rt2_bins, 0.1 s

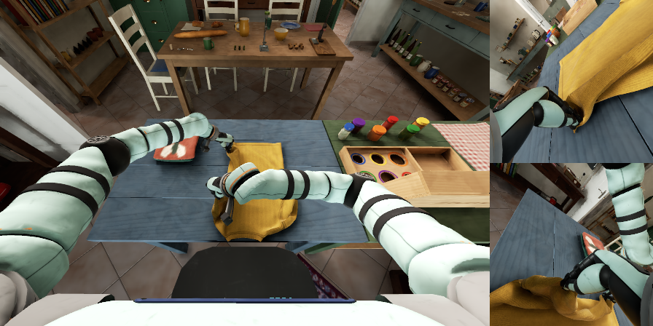R 333 89 902, 0 0 -100, 58 81 0, 0, tips 11 38 104, 18 36 103, 2 42 106. L 592 84 813, 0 0 -100, -38 93 0, 0, tips 11 -40 104, 18 -39 105, 3 -38 104. Base. Head 0 50. Camera 124 10 1394, 57 -1 -83, 0 -100 1

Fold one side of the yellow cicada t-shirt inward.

0 128 128 128 128 128 128 255 128 128 128 128 128 128 128 128 128 128 128 128 128 128 128 255 128 128 128 128 128 128 128 128 128 128 128 128 128 128
